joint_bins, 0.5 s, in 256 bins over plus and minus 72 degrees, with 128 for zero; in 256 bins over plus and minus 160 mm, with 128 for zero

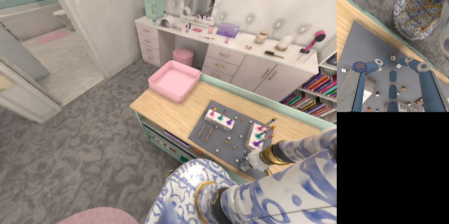R joints 1 11 -21 143 9 27 -125, 315 -99 64, 0 0 -100, -9 100 0, 29, tips 0 -22 147, 20 11 147, -19 11 147. Torso joints 503. Base. Camera -1 190 716, 47 31 -83, 55 -83 0

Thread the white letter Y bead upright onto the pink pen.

129 128 128 128 129 127 126 52 128 128 128 128 128 128 128 128 128 128 128 128 128
